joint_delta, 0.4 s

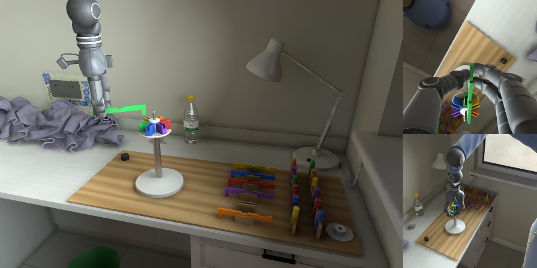R joints 107 36 -116 126 -68 -1 148, 615 -138 287, 5 2 -100, 87 49 5, 0, tips 0 -9 175, 15 13 178, -15 13 178. Torso joints 851. Base. Camera -56 -614 558, 88 24 -41, 26 -97 -1

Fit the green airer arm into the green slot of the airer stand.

R494501500500504490501500t500525486i500476488m500477489 B500500500
